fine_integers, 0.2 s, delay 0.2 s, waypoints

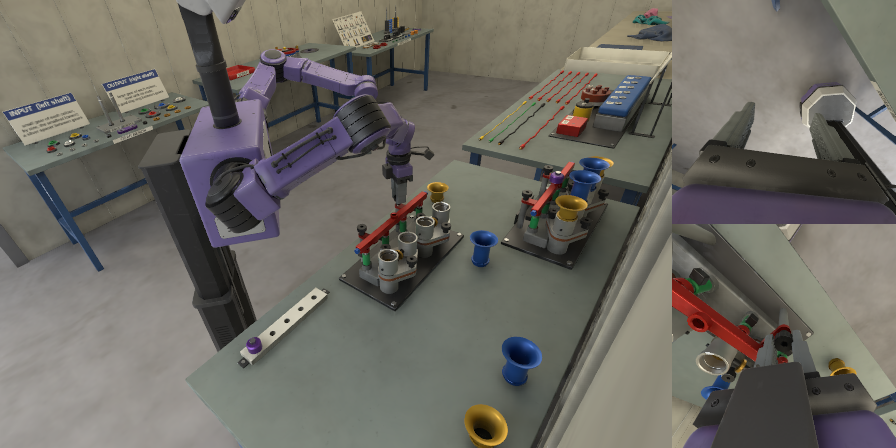R 488 42 145, 0 0 -100, -11 99 0, 25. L 468 380 169, 0 0 -100, -27 -96 0, 78. Base. Camera 211 -919 781, 6 81 -59, 98 -15 -10
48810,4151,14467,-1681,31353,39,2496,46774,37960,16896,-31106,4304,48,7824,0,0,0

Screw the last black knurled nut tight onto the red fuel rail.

48656,4301,14511,14778,27705,10,0,46742,38011,16894,-31087,4301,-21,7824,-4,1,-2
